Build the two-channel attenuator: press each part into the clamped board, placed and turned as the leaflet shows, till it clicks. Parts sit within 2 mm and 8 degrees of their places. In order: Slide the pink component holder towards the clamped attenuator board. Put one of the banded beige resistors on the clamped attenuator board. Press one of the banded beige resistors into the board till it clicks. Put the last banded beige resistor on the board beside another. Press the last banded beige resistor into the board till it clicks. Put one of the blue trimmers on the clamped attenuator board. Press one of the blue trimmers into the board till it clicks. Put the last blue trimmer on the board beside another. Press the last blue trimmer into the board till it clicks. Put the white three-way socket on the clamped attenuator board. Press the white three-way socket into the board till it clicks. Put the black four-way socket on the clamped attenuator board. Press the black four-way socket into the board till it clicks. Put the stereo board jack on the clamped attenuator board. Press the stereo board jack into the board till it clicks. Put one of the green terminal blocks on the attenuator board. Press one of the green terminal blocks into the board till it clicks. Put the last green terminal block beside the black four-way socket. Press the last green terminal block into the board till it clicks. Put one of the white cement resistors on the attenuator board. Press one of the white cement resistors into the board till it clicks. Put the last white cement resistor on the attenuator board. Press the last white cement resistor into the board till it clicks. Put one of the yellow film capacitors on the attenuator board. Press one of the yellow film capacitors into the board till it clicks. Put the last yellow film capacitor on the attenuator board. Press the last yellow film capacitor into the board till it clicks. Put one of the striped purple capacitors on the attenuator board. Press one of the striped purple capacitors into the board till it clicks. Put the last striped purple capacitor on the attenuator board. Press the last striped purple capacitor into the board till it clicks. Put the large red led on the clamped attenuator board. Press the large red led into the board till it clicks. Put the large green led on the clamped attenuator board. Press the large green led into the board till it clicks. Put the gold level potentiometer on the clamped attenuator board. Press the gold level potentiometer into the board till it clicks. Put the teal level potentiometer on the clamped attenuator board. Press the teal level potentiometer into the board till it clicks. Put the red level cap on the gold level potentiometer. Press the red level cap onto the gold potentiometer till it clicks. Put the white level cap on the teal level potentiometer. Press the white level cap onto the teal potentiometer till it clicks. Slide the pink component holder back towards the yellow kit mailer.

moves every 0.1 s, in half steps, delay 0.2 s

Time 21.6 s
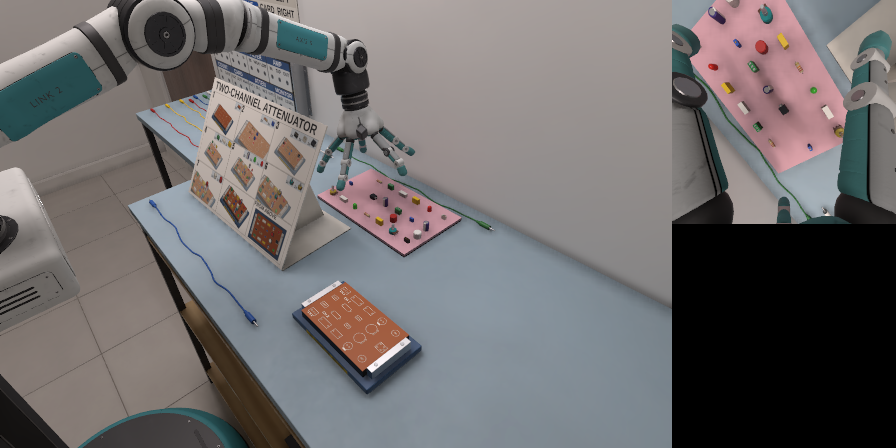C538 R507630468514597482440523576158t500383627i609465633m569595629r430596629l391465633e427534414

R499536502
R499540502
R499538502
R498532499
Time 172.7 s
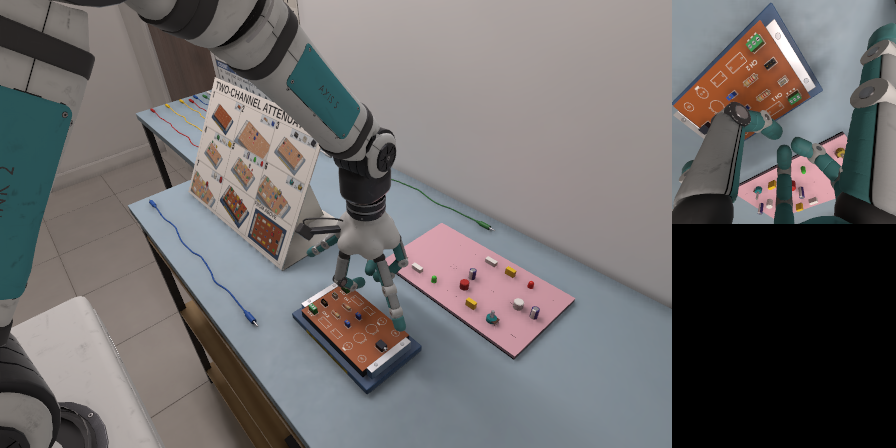C538 R508633383500600499579501562017t500483633i613464629m510513633r491514633l387464629e460501330

R617498539
R615500538
R607500535
R597502532500500496500
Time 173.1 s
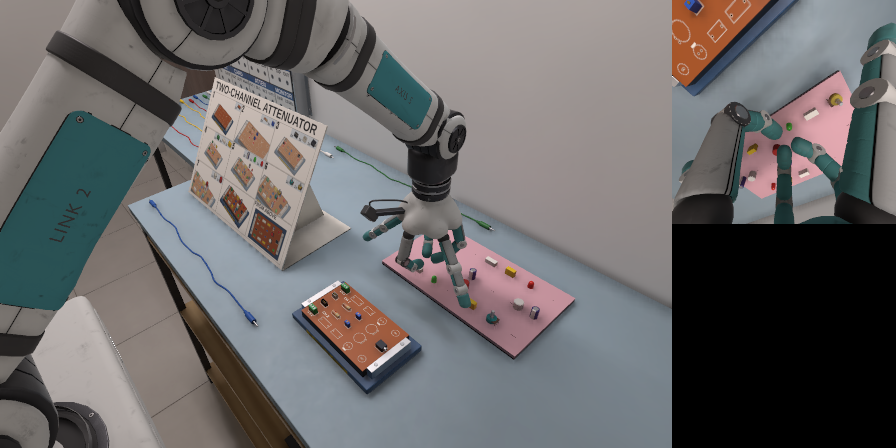C538 R534633392500600498578501562017t500483633i613464629m510513633r491514633l387464629e473516336

R582506527
R567510523
R553514517
R540518512
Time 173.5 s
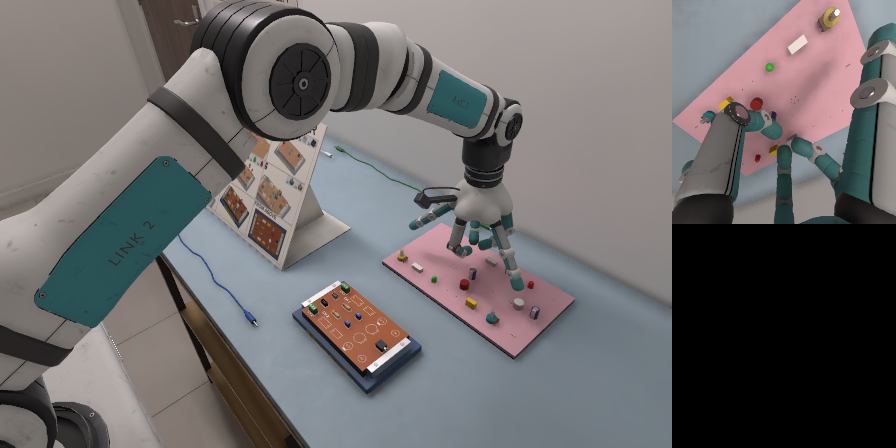C538 R555634399501600498578501562017t500483633i613464629m510513633r491514633l387464629e483534340

R524518507
R511518502
R503510499
hold
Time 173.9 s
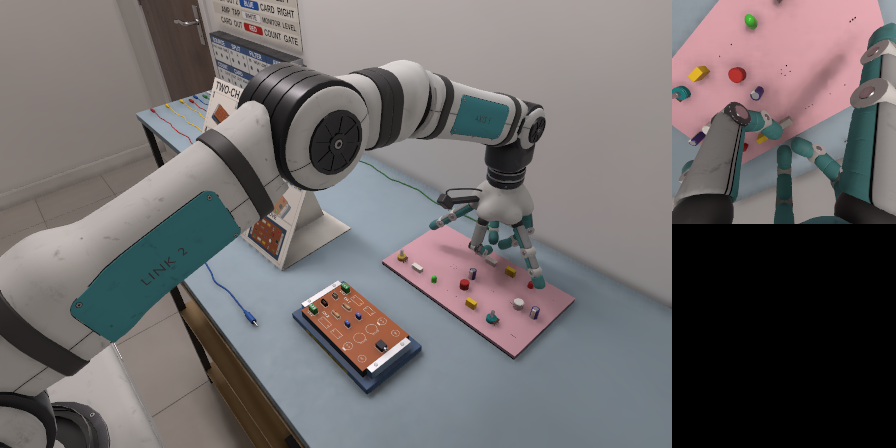C538 R562638402501600498578500562017t500483633i613464629m510513633r491514633l387464629e486543342

hold
hold
R499508497
R499516497
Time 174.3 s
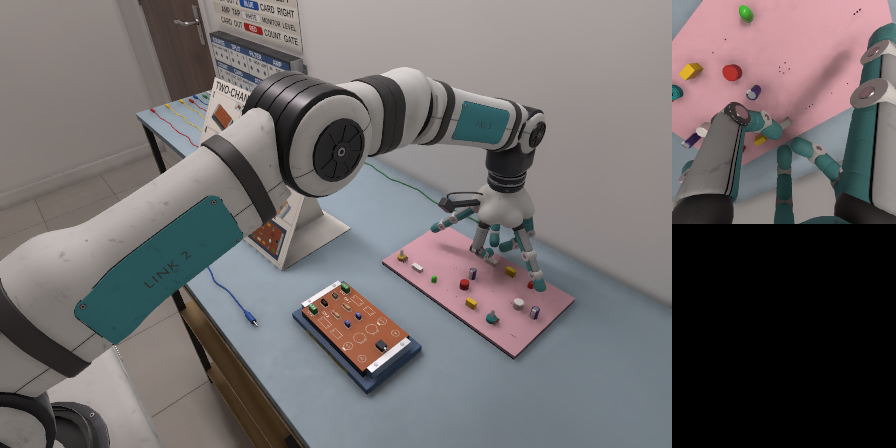C538 R563639402502600498578500562017t500483633i613464629m510513633r491514633l387464629e486544342

R499522497
R498520499
R498516499
R499508497
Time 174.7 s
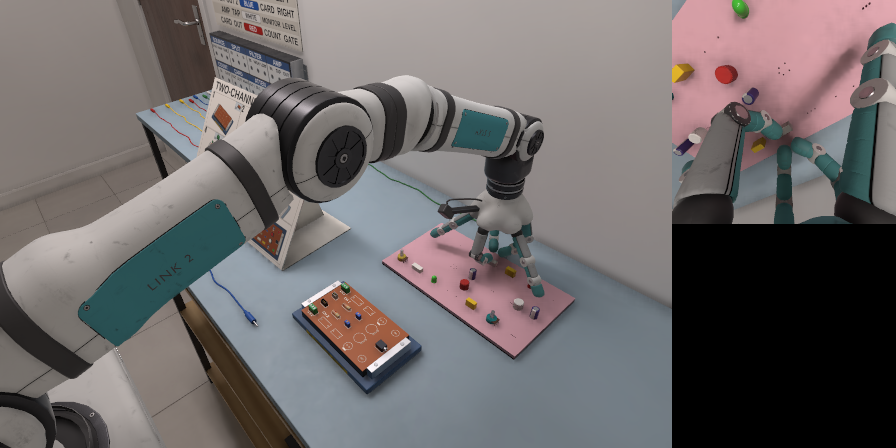C538 R563644402502600498578500562017t500483633i613464629m510513633r491514633l387464629e487546342

hold
hold
Rt500502500m499498500r501498500
Rt500505500m497496500r503495500
Rm497496500
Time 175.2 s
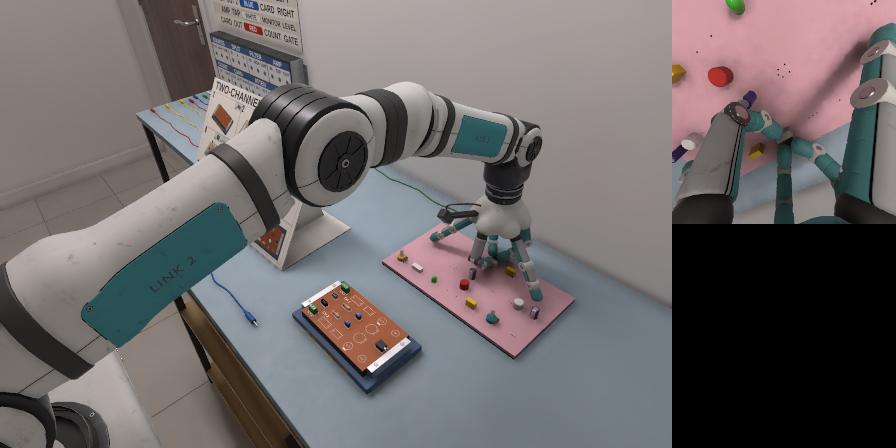C538 R563645402502600498578500562017t500484633i613464629m510513633r491513633l387464629e487547342

Rt500505500m497496500r503495500
Rt500505500m497495499r503495499
Rt500501500m499499499r501499499
Rt500501498i499500501m499498498r502498497l502500502
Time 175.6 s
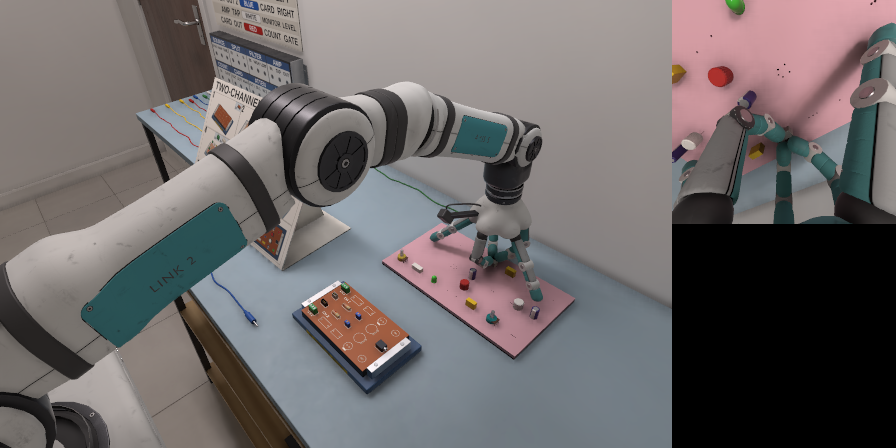C538 R563645402502600498578500562008t500488634i613464629m507510634r493509634l387464629e487547342

Ri498500502l504501503
Ri497501503l504501504
Rm499499499r501498499
Rl503501502
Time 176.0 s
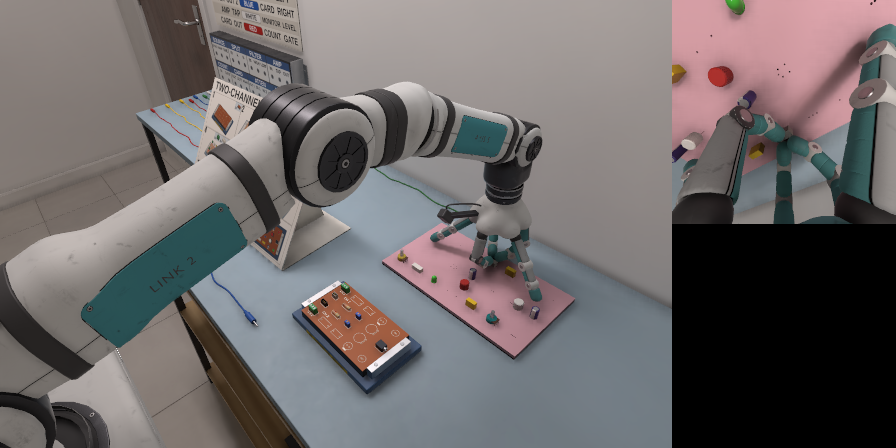C538 R563645402502600498578500562008t500488633i612464630m507509633r493509633l391464632e487547342

R499496497i499500501l501500500
R498484496
R497470498
R491460495t500502499
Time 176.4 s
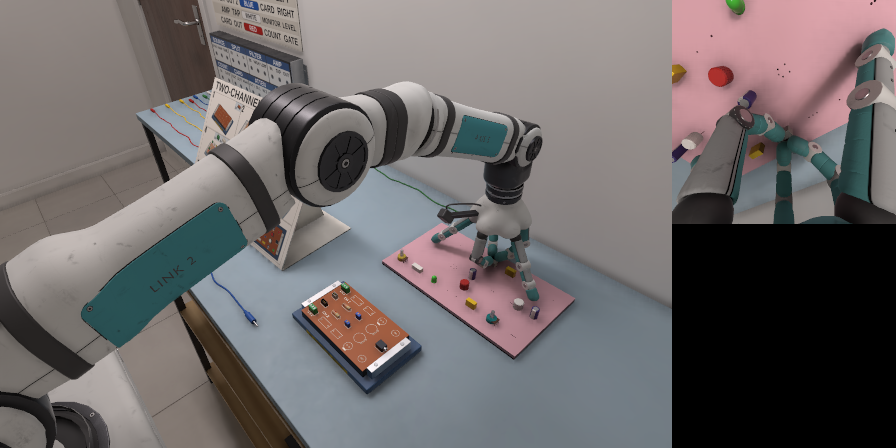C538 R562644402502600498578500562008t500488633i610464632m507509633r493509634l395466636e487546342

R483460493
R475462488
R467468485
R457474482
